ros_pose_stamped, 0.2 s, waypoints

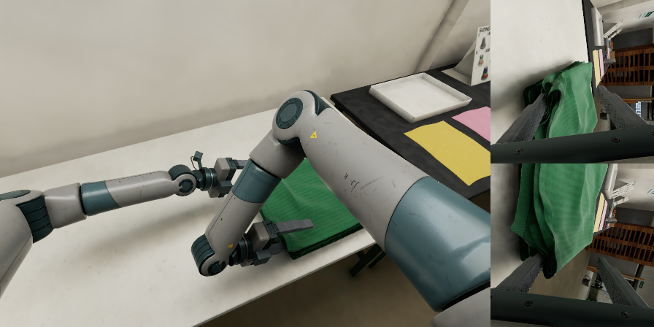R 429 -143 114, 35 -86 -38, 14 -35 93, 95. L 632 -46 117, 35 -86 -37, 14 -35 93, 95. Base. Head 0 48. Camera 135 2 737, 67 0 -75, 0 -100 0
right_pose: {position: {x: 0.4290, y: -0.1432, z: 0.1138}, orientation: {x: 0.815, y: 0.161, z: 0.107, w: 0.547}}
right_gripper: {position: 0.0949}
left_pose: {position: {x: 0.6316, y: -0.0463, z: 0.1172}, orientation: {x: 0.814, y: 0.158, z: 0.108, w: 0.548}}
left_gripper: {position: 0.0948}
base: {forward: 0.0000, left: 0.0000, turn_left: 0.000}
head: {pan: 0.001, tilt: 0.838}

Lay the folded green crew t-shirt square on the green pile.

right_pose: {position: {x: 0.4291, y: -0.1423, z: 0.1124}, orientation: {x: 0.815, y: 0.161, z: 0.107, w: 0.547}}
left_pose: {position: {x: 0.6311, y: -0.0456, z: 0.1154}, orientation: {x: 0.814, y: 0.159, z: 0.109, w: 0.548}}
